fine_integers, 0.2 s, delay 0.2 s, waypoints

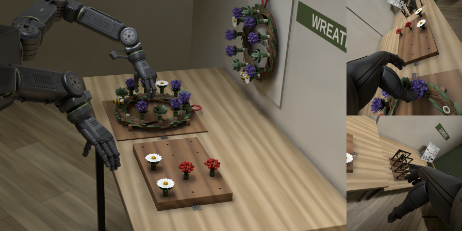R 498 -33 208, 0 0 -100, 100 -7 0, 81, tips 13 -10 103, 18 89 104, 3 90 105, -11 90 102, -24 88 86. L 310 544 126, 0 0 -100, -92 39 0, 64, tips 12 -1 104, 20 -78 105, 6 -78 105, -8 -34 51, -18 -33 46. Base. Camera 1197 -1110 957, -38 82 -44, 90 43 3
49831,-3302,20773,-22994,-21403,104,8060,1253,-1037,10328,1775,8900,10427,331,8963,10528,-1055,8991,10217,-2367,8785,8576,30985,54423,12597,17275,-26216,-36,6429,1202,-106,10390,2005,-7831,10509,562,-7760,10473,-825,-3394,5095,-1845,-3336,4632,0,0,0

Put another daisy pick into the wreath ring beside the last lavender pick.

49903,-3263,20687,-22923,-21411,30,8060,1252,-1034,10330,1776,8898,10428,330,8961,10529,-1056,8989,10218,-2367,8783,8577,35437,46961,13522,21044,-23221,4,6167,1215,-120,10367,1958,-7656,10517,560,-7617,10477,-827,-3404,5385,-1838,-3361,4703,-17,41,-10
